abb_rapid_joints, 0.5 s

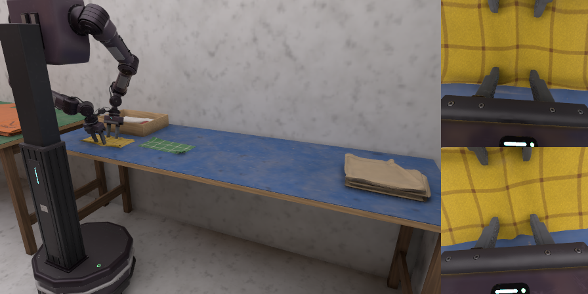R joints 49 -3 -101 46 -67 -12 -41, 333 22 16, -28 0 -96, -1 100 0, 51. L joints -4 21 -75 92 33 -63 47, 230 15 16, 28 0 -96, 1 -100 0, 50. Torso joints 936. Base. Camera -946 -1266 576, 85 39 -35, 41 -91 0
T_ROB_R: MoveAbsJ [49.3,-3.2,-100.5,46.4,-66.7,-11.6,-41.2], vmax, fine, tool0;
T_ROB_R: g_MoveTo 50.7;
T_ROB_L: MoveAbsJ [-4.0,21.3,-75.5,91.8,32.6,-62.7,47.3], vmax, fine, tool0;
T_ROB_L: g_MoveTo 49.8;
Set_torso [936.4];
Set_base [0.0,0.0,0.0];

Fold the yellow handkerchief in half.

T_ROB_R: MoveAbsJ [49.1,-3.5,-100.7,45.8,-66.6,-11.4,-41.5], vmax, fine, tool0;
T_ROB_R: g_MoveTo 42.5;
T_ROB_L: MoveAbsJ [-4.2,21.2,-75.1,91.3,32.1,-62.3,47.5], vmax, fine, tool0;
T_ROB_L: g_MoveTo 42.8;
Set_base [0.0,-0.2,0.0];
